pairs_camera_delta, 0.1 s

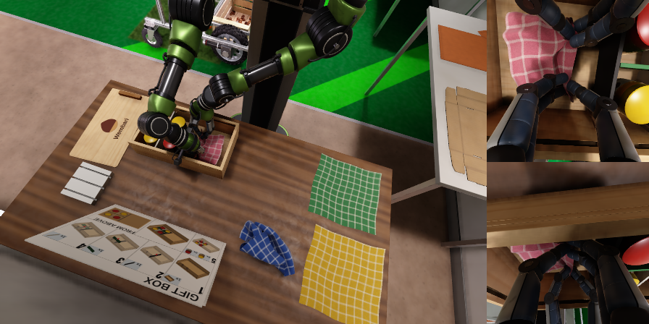R -189 -47 850, 0 18 98, -96 -29 6, 0, tips 0 -5 145, 12 8 146, -12 5 145. L -168 -113 882, -15 65 75, -96 -29 6, 0, tips 0 6 146, 12 -8 147, -12 -9 146. Base. Camera 813, 7 -41 -91

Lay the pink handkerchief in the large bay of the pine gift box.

R: position x=+0 y=+0 z=+0 grip=+18 thumb thumb_x=+0 thumb_y=-14 thumb_z=+0 index index_x=+0 index_y=+9 index_z=+0 middle middle_x=+0 middle_y=+13 middle_z=+1 | L: position x=+0 y=+0 z=+0 grip=+18 thumb thumb_x=+0 thumb_y=+13 thumb_z=+0 index index_x=+0 index_y=-9 index_z=+0 middle middle_x=+0 middle_y=-8 middle_z=+1 | base forward=+0 left=+0 turn_left=+0.0
